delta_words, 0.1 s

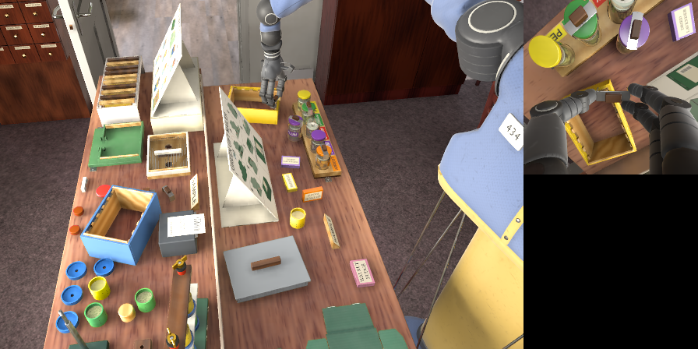R 54 1042 1438, 8 100 -4, -51 1 -86, 46, tips 0 -35 176, 15 38 178, -15 30 177. Base. Camera 1956, 0 72 70, 100 0 0

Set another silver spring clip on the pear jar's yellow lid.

R right 27 up 10 away 19 ccw 15 close 15t500510498i500485497m500499500 B500500500
